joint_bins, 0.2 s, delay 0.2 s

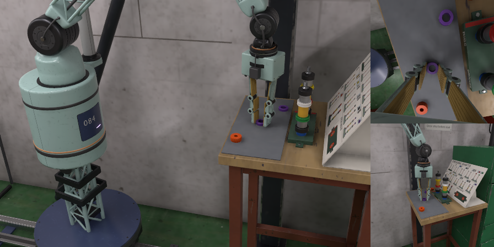R joints -16 43 106 0 30 -67, 757 203 891, 0 0 -100, 99 -13 0, 34. Torso joints 144. Base. Camera 1267 -1086 1653, -47 73 -49, 86 51 -5

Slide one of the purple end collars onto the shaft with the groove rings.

128 123 126 128 135 127 43 128 128 128 128
